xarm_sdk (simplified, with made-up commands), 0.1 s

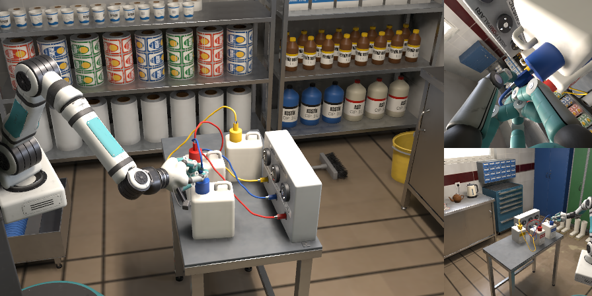R 521 -388 235, 93 26 -26, -26 96 0, 9, tips 0 -16 149, -15 4 116, 7 10 149, -5 7 144, 21 8 90. Base. Camera -87 -1579 1071, 43 75 -49, 86 -50 -1
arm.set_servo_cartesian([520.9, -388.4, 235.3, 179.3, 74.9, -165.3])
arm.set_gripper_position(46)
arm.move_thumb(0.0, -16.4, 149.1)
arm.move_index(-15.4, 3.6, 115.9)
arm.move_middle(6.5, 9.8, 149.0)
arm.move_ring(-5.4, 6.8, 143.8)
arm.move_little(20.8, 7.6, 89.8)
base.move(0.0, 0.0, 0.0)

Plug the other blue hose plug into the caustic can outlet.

arm.set_servo_cartesian([519.3, -388.4, 231.3, 174.6, 76.9, -169.9])
arm.set_gripper_position(0)
arm.move_thumb(0.0, 3.3, 137.3)
arm.move_index(-17.6, 6.3, 112.1)
arm.move_middle(-2.5, -3.0, 140.8)
arm.move_ring(3.0, -4.2, 134.9)
arm.move_little(19.9, 6.7, 93.2)
